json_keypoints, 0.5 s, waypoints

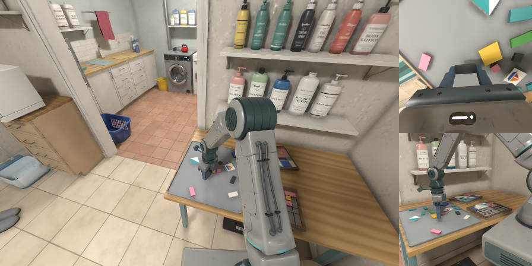R 520 135 52, 1 0 -100, 81 -59 0, 49. Base. Camera 10 154 749, 78 4 -62, 5 -100 0
{"arm": {"points": [519.5, 134.4, 171.8, 492.5, 155.4, 51.7, 548.3, 114.4, 52.0]}, "base": [0.0, 0.0, 0.000]}

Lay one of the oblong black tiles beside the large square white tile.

{"arm": {"points": [469.1, -6.4, 184.9, 457.7, 25.0, 65.0, 481.6, -36.7, 64.8]}, "base": [-0.1, 0.0, 0.000]}
